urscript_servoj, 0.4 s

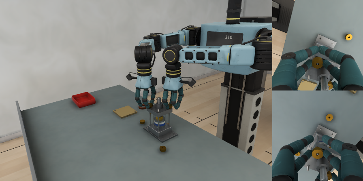R joints 88 13 -86 64 -94 92 25, 560 -50 142, 0 0 -100, -90 -44 0, 16, tips 19 -16 131, 19 16 131, -19 18 131, -19 -19 132. L joints 93 22 -93 88 -87 88 90, 485 44 142, -1 0 -100, 92 40 -1, 0, tips 18 8 127, 19 -5 126, -19 -17 131, -19 17 130. Torso joints 716. Base. Camera 1025 622 530, -49 -79 -37, -83 55 -6
servoj([1.5290, 0.2258, -1.4984, 1.1214, -1.6362, 1.6036, 0.4370]) # right
rq_move(219) # right
set_thumb([0.019, -0.016, 0.131]) # right
set_index([0.019, 0.016, 0.131]) # right
set_middle([-0.019, 0.018, 0.131]) # right
set_ring([-0.019, -0.019, 0.132]) # right
servoj([1.6176, 0.3787, -1.6283, 1.5394, -1.5240, 1.5330, 1.5651]) # left
rq_move(255) # left
set_thumb([0.018, 0.008, 0.127]) # left
set_index([0.019, -0.005, 0.126]) # left
set_middle([-0.019, -0.017, 0.131]) # left
set_ring([-0.019, 0.017, 0.130]) # left
set_torso([0.716])
set_base([0.000, 0.000, 0.0000])

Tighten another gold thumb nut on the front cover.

servoj([1.5211, 0.2619, -1.4859, 1.1979, -1.6375, 1.6177, 1.1238]) # right
rq_move(192) # right
set_thumb([0.019, -0.022, 0.131]) # right
set_index([0.019, 0.022, 0.131]) # right
set_middle([-0.019, 0.019, 0.130]) # right
set_ring([-0.019, -0.019, 0.130]) # right
servoj([1.6345, 0.3668, -1.6457, 1.4963, -1.5114, 1.5197, 0.9309]) # left
rq_move(208) # left
set_thumb([0.018, 0.020, 0.131]) # left
set_index([0.019, -0.020, 0.130]) # left
set_middle([-0.019, -0.019, 0.130]) # left
set_ring([-0.019, 0.019, 0.131]) # left
set_torso([0.714])
